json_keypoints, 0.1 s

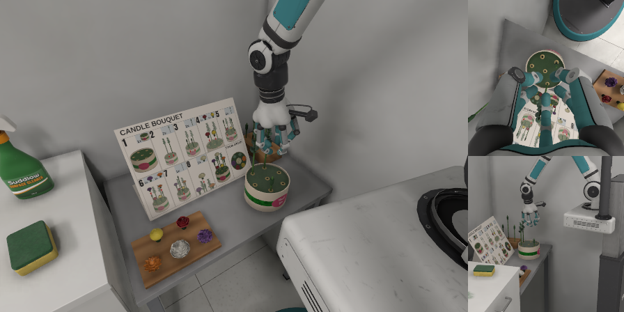R 474 38 249, -3 -20 -98, 33 92 -20, 31, tips 0 -23 146, 23 -7 147, 13 19 147, -14 19 147, -22 -8 146. Camera 20 334 628, 73 -27 -62, -33 -94 2
{"arm": {"points": [477.7, 62.0, 366.9, 465.9, 14.1, 254.6, 482.5, 61.1, 244.3], "thumb": [0.0, -22.9, 146.1], "index": [22.8, -7.3, 146.5], "middle": [13.5, 19.3, 147.0], "ring": [-14.2, 19.3, 146.6], "little": [-22.2, -7.5, 146.2]}}

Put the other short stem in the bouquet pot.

{"arm": {"points": [517.2, 51.4, 401.1, 505.9, 7.7, 287.0, 524.8, 54.3, 278.7], "thumb": [0.0, -23.0, 146.1], "index": [23.6, -7.3, 146.3], "middle": [13.3, 19.3, 147.0], "ring": [-14.2, 19.1, 146.6], "little": [-22.5, -7.4, 145.8]}}
